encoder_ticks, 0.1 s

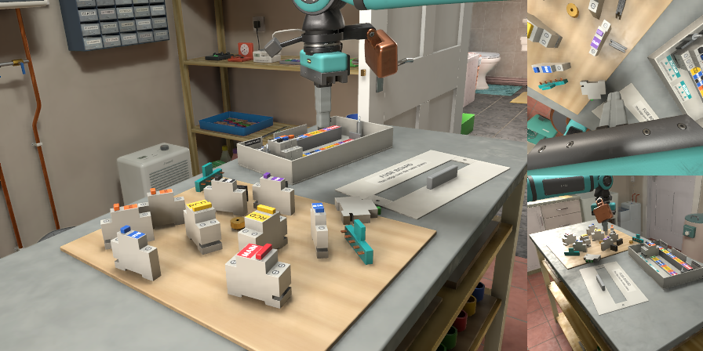R joints -13 9 83 0 88 136, 733 155 164, 0 0 -100, 84 -55 0, 0. Base. Camera 235 829 377, 65 -67 -35, -73 -68 -6
1899,2150,2987,2045,3054,3598,0,0,0,2048

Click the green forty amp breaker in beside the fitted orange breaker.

1904,2119,3031,2069,3009,3609,40,0,0,2048
